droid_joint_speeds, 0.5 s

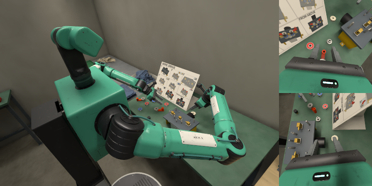R joints 58 26 -65 75 -86 71 -63, 649 -43 132, -12 62 -78, 98 18 0, 51. L joints 64 61 -96 115 -134 28 26, 550 194 101, 47 -51 -72, -73 -68 0, 42. Torso joints 777. Base. Camera -4 -575 851, 37 74 -56, 82 -54 -18

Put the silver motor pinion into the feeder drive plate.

[-0.07, -0.38, 0.12, -0.87, 0.27, 0.07, -0.78, 0.54, -0.04, -0.32, -0.07, -0.25, -0.01, -0.02, -0.05, 0.62, 0.001, 0.000, 0.000, 0.000]
